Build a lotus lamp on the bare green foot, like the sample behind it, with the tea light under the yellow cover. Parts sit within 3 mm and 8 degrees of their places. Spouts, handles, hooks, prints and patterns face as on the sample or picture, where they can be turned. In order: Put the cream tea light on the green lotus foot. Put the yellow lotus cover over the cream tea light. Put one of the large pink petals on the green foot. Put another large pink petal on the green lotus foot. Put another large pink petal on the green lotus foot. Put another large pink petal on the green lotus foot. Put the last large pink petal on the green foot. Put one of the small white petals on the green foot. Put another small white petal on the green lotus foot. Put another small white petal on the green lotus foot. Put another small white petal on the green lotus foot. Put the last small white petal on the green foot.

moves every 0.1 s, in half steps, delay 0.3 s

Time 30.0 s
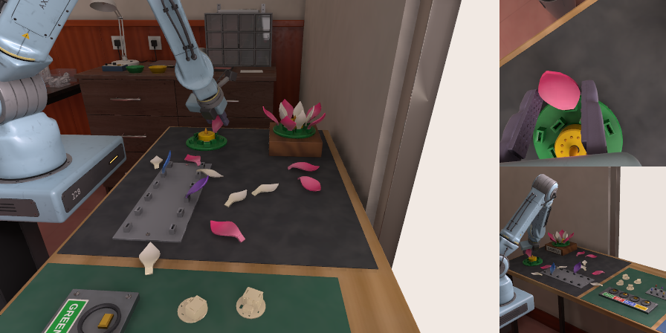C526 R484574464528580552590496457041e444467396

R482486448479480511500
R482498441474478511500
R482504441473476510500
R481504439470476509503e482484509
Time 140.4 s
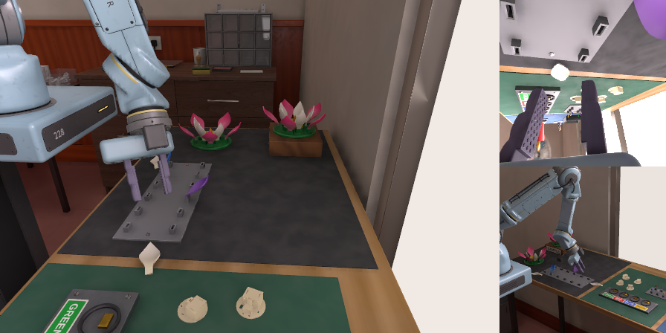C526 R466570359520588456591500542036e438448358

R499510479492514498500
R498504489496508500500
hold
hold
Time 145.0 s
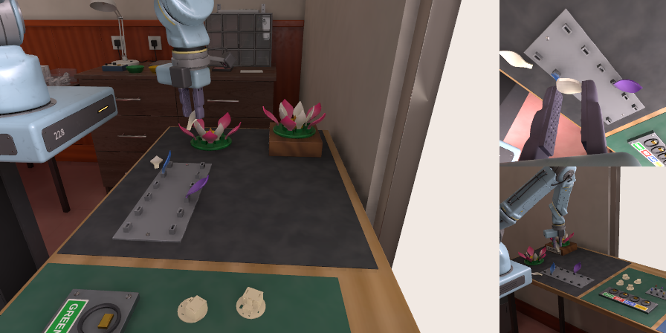C526 R475551406505600508584500446021e433441361

R508496535509514492500e509460591
R507500542513516490500e509468591
R510498555513520487500e511474594
R512498565514524484500
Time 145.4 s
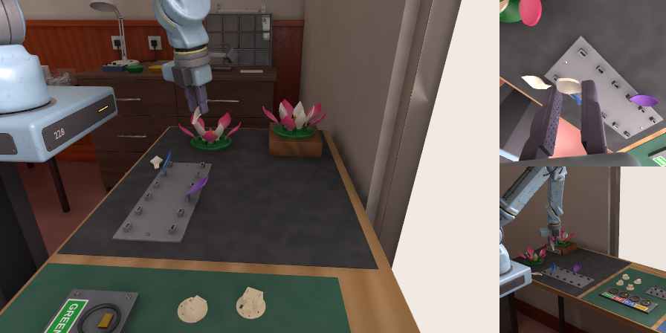C526 R476551414511598514578500438021e436433377

R511500571516526483500
R514502576516528481500
R514506576515528479500
R513514574515528479500
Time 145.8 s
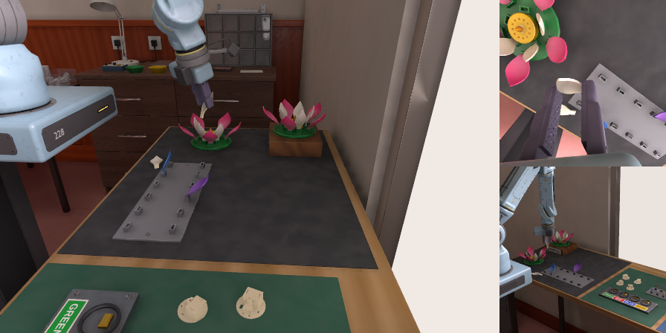C526 R478551426523595521568500426021e439427397

R511520571513526480500
R511530564512524481500e542542545
R509540553508520483500e552554527
R507548534504514488500e555562508
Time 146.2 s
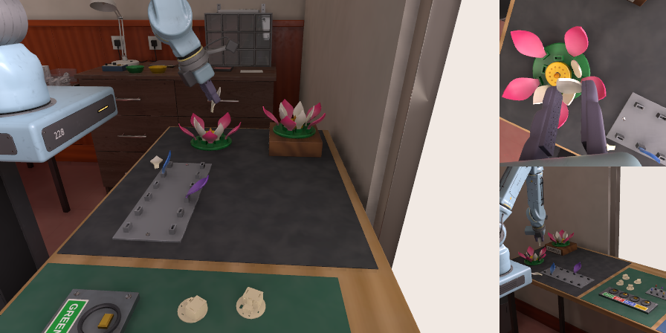C526 R481553442541588525551500414021e442428415

R503552520503508493500e553564495
R501546509502504496500e544556487
R501536502e533542484
R500520500e519526488
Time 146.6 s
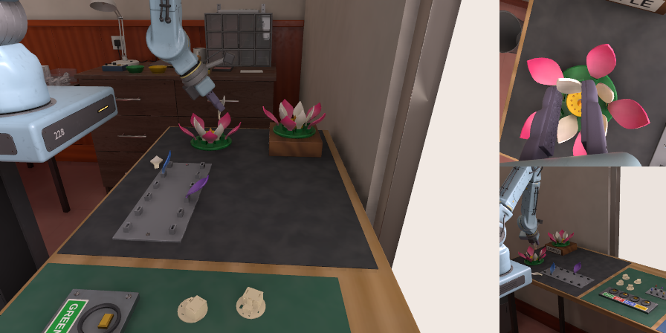C526 R483562452554581522539499408021e452439422

R500508500
hold
hold
R500502500
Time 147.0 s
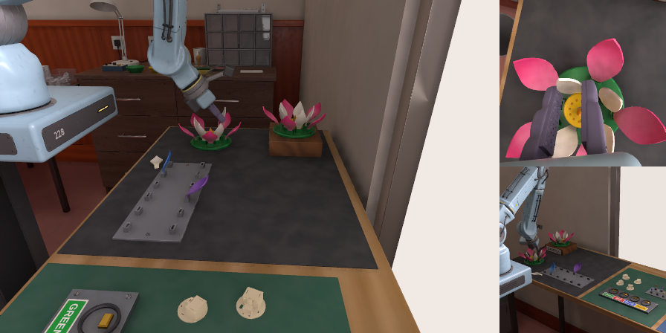C526 R483568453555581522538500408021e460448420

R501508502
R502514503498500501500e510516494
R502518503e514522489
R501518502e515524486
R500516500e514522484
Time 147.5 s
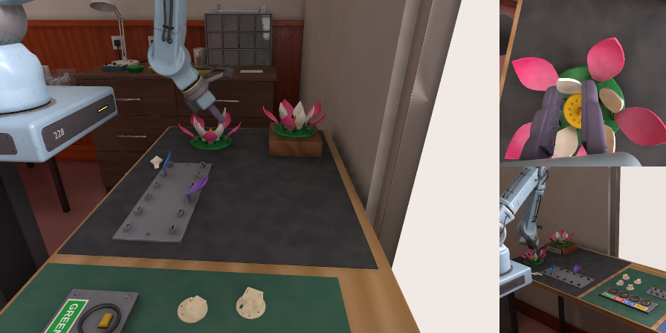C526 R483569453555581523538500408021e460449420

R500514500e511520484
R500514500e511520484
R500514500e511522484
R499516498e513522483
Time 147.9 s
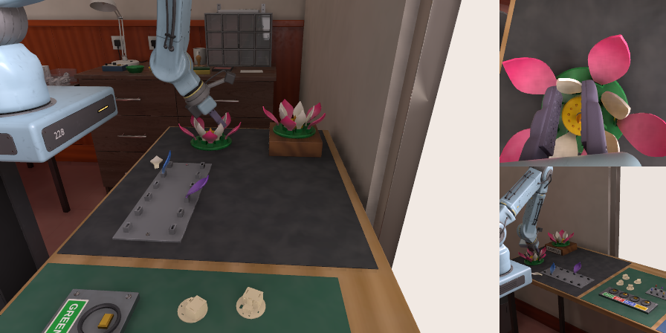C526 R483573453554581522538499408021e463454417

R499516498e511522484
hold
R497512499
hold
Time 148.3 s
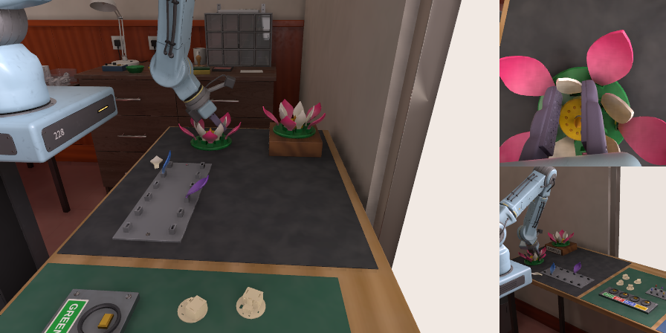C526 R484575453555581522538499408021e466458413

hold
R497508499e502506496
R497504499498500504510e501504490
R498500497e500504486
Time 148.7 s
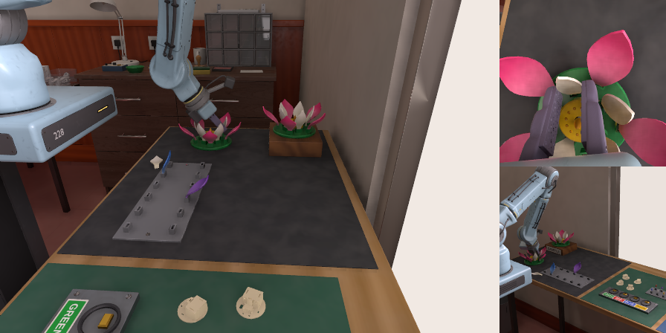C526 R484575453555580523538500408021e466459412

R499500494498500501506e501502483
R500498493e500504481
R501498494500500500510e500504481
Re501502490
